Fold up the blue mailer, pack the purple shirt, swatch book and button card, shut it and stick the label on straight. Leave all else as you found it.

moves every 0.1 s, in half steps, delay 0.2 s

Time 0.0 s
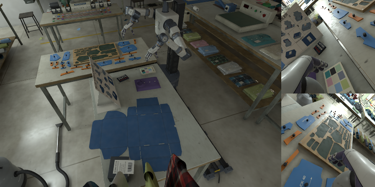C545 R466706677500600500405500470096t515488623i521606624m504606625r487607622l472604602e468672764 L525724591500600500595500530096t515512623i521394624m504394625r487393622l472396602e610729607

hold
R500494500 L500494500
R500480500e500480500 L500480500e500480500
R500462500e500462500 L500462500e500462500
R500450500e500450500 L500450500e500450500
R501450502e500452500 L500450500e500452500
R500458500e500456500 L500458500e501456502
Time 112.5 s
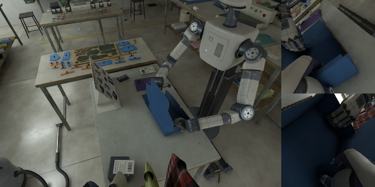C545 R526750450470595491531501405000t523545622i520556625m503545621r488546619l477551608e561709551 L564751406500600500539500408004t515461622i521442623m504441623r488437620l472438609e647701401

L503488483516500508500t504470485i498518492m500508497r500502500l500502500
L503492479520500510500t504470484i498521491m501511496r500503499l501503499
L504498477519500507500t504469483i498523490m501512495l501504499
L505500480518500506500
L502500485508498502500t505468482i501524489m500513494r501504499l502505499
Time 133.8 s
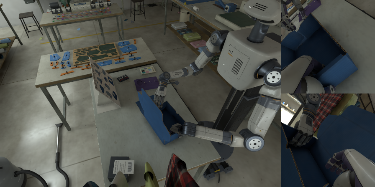C545 R535735446486587452476450417053t514512624i521580625m504581625r487580621l473583609e614716530 L558751393503600491540490409003t517462623i522444624m506444624r488445620l473445609e642706358

R561504471
R549506484
R531504493
R514504496t502498500
R505504497t504497501e510504495 L503520497
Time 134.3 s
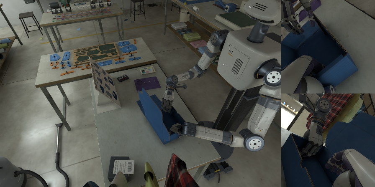C545 R548735437486587452476450417049t514517624i521580625m504581625r487580622l473583609e622719528 L558751393503600491540490409003t517462623i522444624m506444624r488444621l473445609e642706358

Rt505496501
Rt505496501
Rt506496500
Rt506496500
Rt506496500
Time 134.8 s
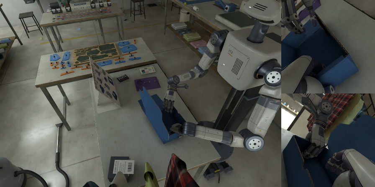C545 R549735437486587452476450417050t513516625i521580625m504581625r487580622l473583609e624719527 L558751394503600491540490409003t517462623i522444624m506443624r488444621l473444609e642706358

Rt506495500
hold
R491484501498496499500t502503500i500499500m500499500r500499500l500498500
R479444508498490499500t501508499i500496500m500498500
R462424528498488499500t500517497i500492499m500496499r500497500l500496500
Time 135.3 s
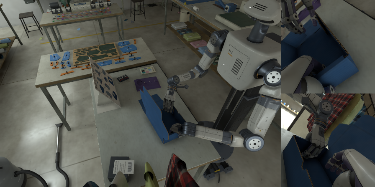C545 R549735437486587452476450417051t515514624i521580625m504581625r487580622l473583609e624719527 L558751394503600491540490409003t517462623i522444624m506443624r488443621l473444609e642706358

R453440557498490499500t501527493i500486498m501492498
R450470583498494499500t501524494i500487498m501491499r500496500l499496500e468478544
R449488599496496501500t499489503i500503501m500498501e483480547 L504520495501500498500
R449494606496498501500t498482506i500506502m500500502r500496500l500496500e488480546 L504520495504500499500
R448498608496500501500m500501501e488478546 L504520493508502500500
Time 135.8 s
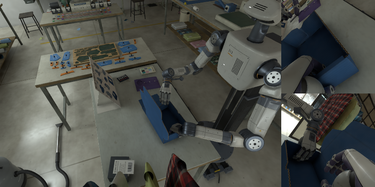C545 R542723446490586450483449416015t517540619i521566624m504573624r487577622l473579609e613715534 L558751394503600491540490409003t517462623i522444624m506443624r488443621l473444610e642706358

R448498608496500501500t499496501i500499500m500497500r500496500l500496500e485476541 L505520491514504502500
R448498608e483476537 L505520491518506503500
R448502603496498501500t500505499m500499500r500496500l500496500 L505518489522506505500
R446510601496498501500t501513497i500495499m500498499 L505518489526508504500
R447522599494498500500t500504500i500496500m500495500r500495500l500496500 L506518487530510505500t504463478i498523489m499511495r500504498l500503499
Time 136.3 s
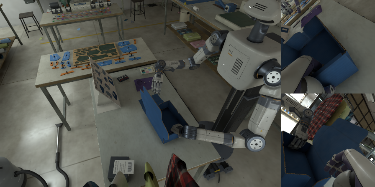C545 R530721472489584446484445418033t515523625i521571625m504571625r487572622l472573609e610710544 L558751393500600499536500407003t517461623i522443625m506443624r488443621l473444610e644706357

R446532596494498500500 L506518487531512507500
R445544590491498501500t500499501i500498500m500496500r500496500l500496500 L506518487533512508500
R448556580491498501500t501500500i500501500m499500500 L505518489535512509500t503465480i499526488m501512494l501503499
R462574557489496501500t501512497i500495499m500497499r500497500l500497500 L503516490531512507500
R477596533489496503500t500502500i500497500m500497500 L502516492525510506500t503466480i499527487
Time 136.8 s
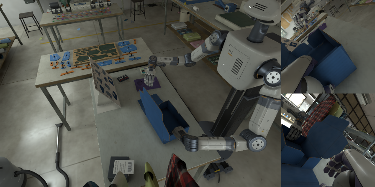C545 R517727496489580441486440421023t515529624i521567625m504566625r487566622l473568609e602705547 L559752392494597524526524407002t517458622i520441625m504442625r488443620l472444609e645707358

R494590498489492501500 L503514497518506503500
R511558466494486500500t500503499i500499500m500499500 L504514499
R520522435500478500500t502518494i500492498m500496499
R529508413502468501500t500502500i500499500m500499500
R525502418502470501500 L503512503493498496500t500466481i498528486m499512494r500502500l499500500
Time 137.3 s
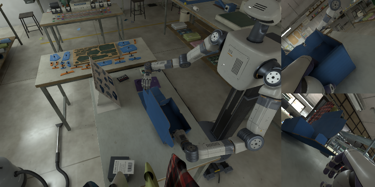C545 R513744502492574433491432427015t515533624i521563625m504563625r487563622l473565609e590703540 L559752391490591541518543411002t519458622i522440626m505443624r488445620l473446609e643707359

R518502443504478499500t499489503i500504501m500502500r500501500 L502512507480494492500
R510502467506488500500t499491502i500503501m500503501r500502500l500501500 L501512509468490488500
R506502479506490500500t500493501 L499512510464488487500
R505504478504492499500t500495501i500503501m500503501r500502500l500502500 L499514510462488486500t501466480i499528486m502513494r501504499l501500500
R503504478504492499500t500497500i500502500m500502500 L497516510462488486500
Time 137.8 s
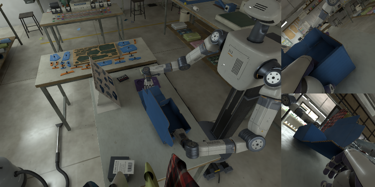C545 R519745486505576435506435425014t515534624i521563625m504562625r487564622l473566609e588704534 L559752391492595531523532408002t518458622i520440626m503443624r487444621l472445609e644707358

R505504476504492499500t500498500i500503500m500502500r500502500l500502500 L497516510462488486500
R505502478506492502500 L499518510464486487500t501464478i498525487m500511494l500501500
R504502480506492502500t500498500i500502500m500502500l500502500 L500518508464486487500
R505504478506492500500 L500520508462488486500t501461477i498522489m500509496r500502499
R507498469501488498500t500498500i500501500m500503499r500502500l500502500 L498520506468490488500
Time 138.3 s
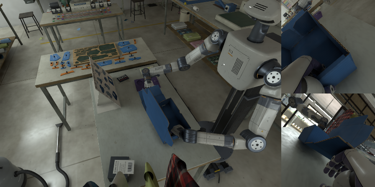C545 R521746481509578438512437423023t515528624i521567625m504566626r487567622l473568609e586704531 L559751393500600501534501406003t517462624i522444624m505444624r488446621l473446609e643706356

R512484454492482498500t500498500
R516472442486480498500t500497500i500502500m500506500r500503500l500503500 Lt505459476i498520491r500504499l500499500
R517468438485480495500
R518468441485484495500t500497500i500503500m500507500r500503500l500503500
R516466446485486493500
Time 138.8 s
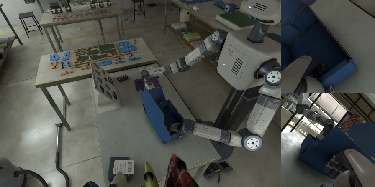C545 R524743473517576438520435427028t515525624i521568625m504568625r487569622l473571609e584703527 L558752394507598483539482410003t516463624i522444624m505444623r488445621l473446609e639705357

R512472460487490494500
R505484476m500504501
hold
Rm500502501 L506518495
Rm500501501
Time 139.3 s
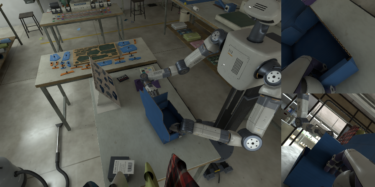C545 R528736462527568432525427436034t515523624i521571625m504573624r487572622l473574609e582703520 L558752394507598483540482410003t518463624i524445624m505444623r487445621l473445609e639705358

Rm500500501
Rm500499501
R499502498
R497502495
Rm500500499
hold
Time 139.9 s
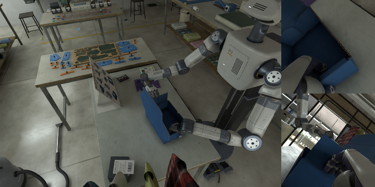C545 R528736461527568432525427437034t515523624i521571625m504572626r487572622l473574609e582703520 L558752394507598483540482410003t518463624i524445624m505444624r487445621l473445609e639705358

hold
R503494478502498501500t500498500i500502500m500503501r500502500l500502500
R509490457504494501500t500496500i500504500m500505501r500504500l500504500
R513488445507492504500m500506501e500502485
R514492448513492506500t500495500i500509501m500509501r500505500l500505500e501502490
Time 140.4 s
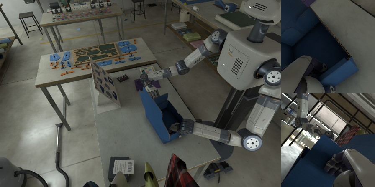C545 R528735459527569432525427436035t515522624i521570625m504572625r487573622l473575609e582703519 L558752394507598483540481410003t518463624i524445624m505444623r487445621l473445609e639705358

R512496454522494509500i500513502m500511502e507506498
R513502458530498511500t501496500i500518502m500514502r500503500l500503500e510508503
R509508469535500515500i500514500m500509500r501502500l500502500
R506510481537500516500t500497500i500509500m499507500r501502500l500502500
R505512485538500518500t500498500i500499500r500502500
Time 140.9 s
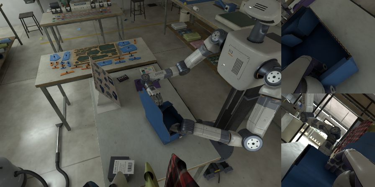C545 R531733450525580446533440427050t515516624i521581625m504581625r487579622l473581609e582704518 L558752393507598483540481410003t518463624i524445624m505445623r487446621l473445609e639705357

R504512487538500518500t500499500i500495500m500499501r500501500
R502516488538500518500t500506500i500496500m500499500
R501520490537500516500t501517498i500494500m501495500r500499500l500499500
R500526492535500515500t502528494i500489499m500492499
R500530494531500514500t502529492i500485498m500490499r500497500l500497500
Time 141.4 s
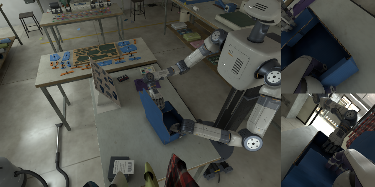C545 R532736448513595471539468414053t515515624i521581625m504584625r488580622l473582609e582704520 L558752393507598482540481410003t518463624i524445624m505445623r487446621l473445609e639705357

R499536496528500511500t503532488i500483497m500490498
R502544492522500509500t503528490
R502554492515500505500t502522493i499491498m500497499
R505556491508498502500
R504552493504498499500t502517494i500499500
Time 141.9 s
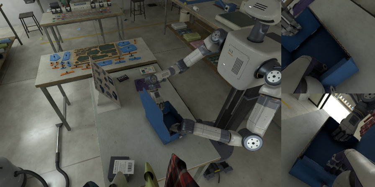C545 R531742449500600497541497409023t516532621i521568623m504572623r488578622l473579609e580702520 L558752393507598482540481410003t518463624i524445624m505445623r487446621l473445609e639705357

R502538492t503520492i500496499
R501526496t504527488i500490498m500497500
R501520498t504528487
R500520500t505534484i500482495m500490498r500493500l499493500 Lr501504498l500501500
R500520500i500481495r500492500l499492500
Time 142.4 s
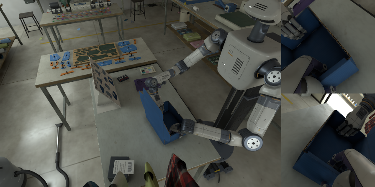C545 R531748450499600500541500409022t516534621i521570624m504572623r488578622l473579609e581702519 L558752393507598482540481410003t518463624i524445624m505445623r487446621l473445609e639705357

R499520502i499480495m500490498
R499520504r500494498
R499520504r500493498
R498522506
R498522508
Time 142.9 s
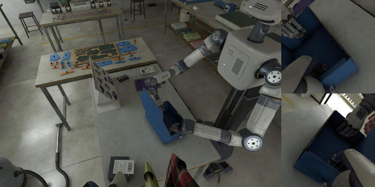C545 R530748450500600499542499409019t516536621i521570624m504571624r487571621l472571609e581702519 L558752393507598482540481410003t518463624i524445624m505445623r488446621l473446609e639705357

hold
R498522508
hold
hold
hold
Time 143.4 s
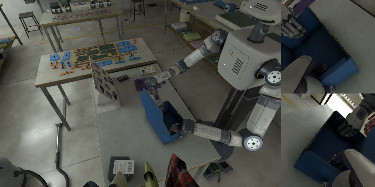C545 R530748451500600499542499409019t516537621i520570624m503571624r487571621l472571609e581702520 L558752393507598483540481410003t518463624i524445624m505445623r488446621l473446609e639705357

hold
hold
hold
R494514513497502497500
R491508522490502493500
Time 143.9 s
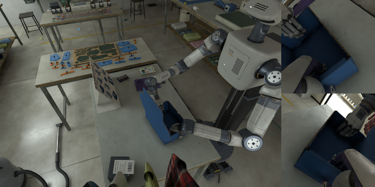C545 R530748451500600499542499409017t516538621i520570624m503571624r487571621l472571609e581702520 L558752393507598482540481410003t518463624i524445624m505445623r488446621l473446609e639705357

R488508526482502490500t505531484i500478494m501488497l500497500
R488508526480500490500i500477493m501487496r501493498
R489506522483500493500t504525486i500477492m501487496r501493498l500496500
R489504515487500494500i499477492m500489497r500495499l501497500
R490504512498502499500t503521488
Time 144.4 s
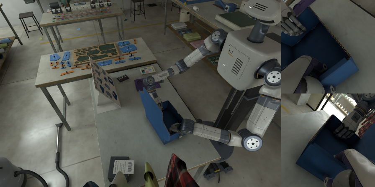C545 R529749454506599487542486410003t517549618i521566624m504567624r488568621l472570609e581703522 L558752393507598483540482410003t518463624i524445624m505445623r488445621l473446609e639705357

R491504508509504505500m500488496
R492508506522504511500t503522488i499476491
R492514506531504514500
R493520504535502515500
R493528504535502515500
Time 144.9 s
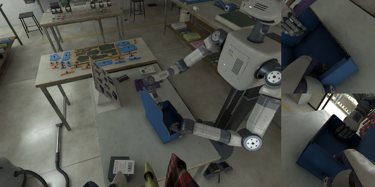C545 R529749455503600492542492410003t517549619i522566625m504567624r487567621l473568609e581702522 L558752394506598483540482410003t518463624i524445624m505444624r488445621l473446609e639705358

R494536505533502514500t504525484i498478492l500498500
R494542506530504511500
R491542508523504507500
R491542510t504527483m501490498l500498500
hold
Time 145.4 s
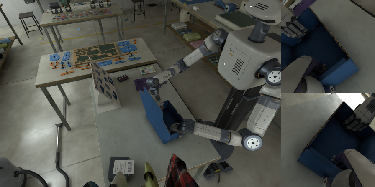C545 R529749454491598516541518411004t517546620i521565624m504565623r487566620l473566609e579701520 L558751394506598483540482410003t517463624i524445624m505444624r488445621l473446609e639705358

R490540514506502500500
Rl500498500
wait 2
R493526508504502499500 L501512496499500498500
R497514503502502499500 L502506499
R501506502502502501500 L502502499500502500500
R506502502500504500500 L502500499
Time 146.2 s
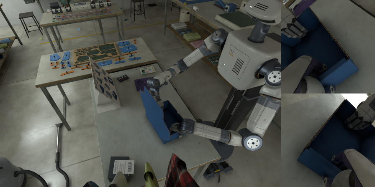C545 R529749454490598517541520411004t518546620i521564624m505565623r487565620l473563609e579701520 L558751394506598483540482410003t517463624i524445624m505444624r488445621l473446609e639705358

R513500504500506500500 L504498499500506500500
R520502504500508500500 L506498500500508500500
R525502508502510501500 L506500500500510500500
R529502509502512501500 L506500500500510500500
R529502509500512500500 L504500499498510499500
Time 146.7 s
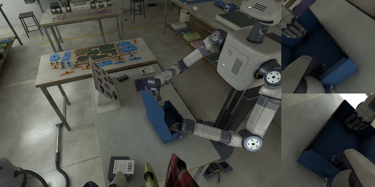C545 R531749454491598517539519410004t517545621i520564624m505565624r487565620l473563609e581702522 L559751394505598483537482409003t518463624i524444625m505444624r488445621l473446609e640705357

R525502508500510500500 L504500499498508499500
R519502506500508500500 L502500501500508500500
R513502504502506501500t504530481m500490496r501497500l499500500 L502502501500506500500
R508502502
hold
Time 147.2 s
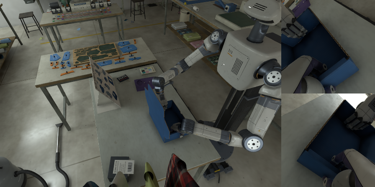C545 R538749456492598518531519407004t517545621i520564624m505565624r487565620l473563609e586705527 L560751393504598482530482406003t518463624i525444625m505444624r488445621l473446609e639704356

Rr500496499
hold
Lt504460476i495520490m500510495l500499500
Lt501478491i497511496m500505498r500502499
Lt501500500i501500500m500501500r500501500l500501500
R501502498t504528483i500482494m500491497l500501500 Lt500502500i501498500m500498500r500498500l500498500
